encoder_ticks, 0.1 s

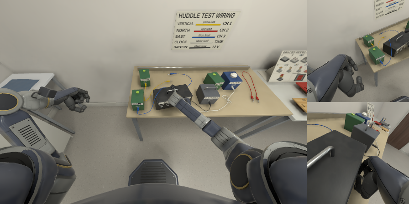R joints 33 39 -76 75 -2 -91 121, 549 -227 36, 27 6 -96, 22 -97 0, 0, tips 15 36 106, 18 56 108, 7 45 63, -10 44 55, -22 42 50. L joints 70 39 -30 123 65 -113 16, 371 297 309, 0 -34 -94, -100 0 0, 9, tips 18 -30 106, 18 -64 108, 6 -43 74, -10 -40 66, -22 -39 60. Torso joints 668. Base. Camera 101 -2 700, 59 -1 -81, -2 -100 0
2419,2489,1180,2904,2025,1017,3425,0,15,36,106,18,56,108,7,45,63,-10,44,55,-22,42,50,2849,2495,1706,3451,2785,757,2226,9,18,-30,106,18,-64,108,6,-43,74,-10,-40,66,-22,-39,60,668,0,0,2048

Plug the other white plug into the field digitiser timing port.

2403,2500,1189,2889,2032,1026,3423,0,20,53,96,23,38,95,7,45,63,-10,44,55,-22,42,50,2847,2495,1705,3447,2782,759,2224,9,18,-30,106,17,-64,108,6,-44,73,-10,-40,66,-21,-39,59,668,0,0,2048
